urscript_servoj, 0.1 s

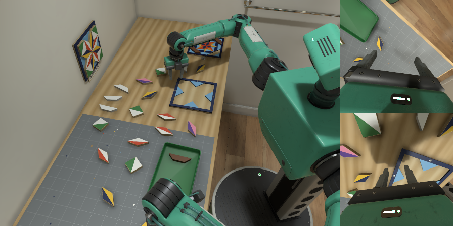R joints 109 99 -105 118 -91 94 107, 387 -546 65, 0 1 -100, -100 -4 0, 46. L joints 111 42 -96 93 106 -97 51, 609 227 211, 0 0 -100, 0 100 0, 110. Torso joints 545. Base. Camera 645 460 975, -14 -64 -76, -97 22 -1
servoj([1.9086, 1.7360, -1.8373, 2.0600, -1.5802, 1.6452, 1.8598]) # right
rq_move(148) # right
servoj([1.9288, 0.7319, -1.6765, 1.6250, 1.8436, -1.6898, 0.8957]) # left
rq_move(0) # left
set_torso([0.545])
set_base([0.000, 0.000, 0.0000])

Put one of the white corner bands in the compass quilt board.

servoj([1.9611, 1.8539, -1.8531, 1.9898, -1.6267, 1.6963, 1.8328]) # right
servoj([1.9269, 0.7320, -1.6778, 1.6260, 1.8417, -1.6877, 0.8959]) # left
set_torso([0.546])
set_base([0.000, 0.000, 0.0001])
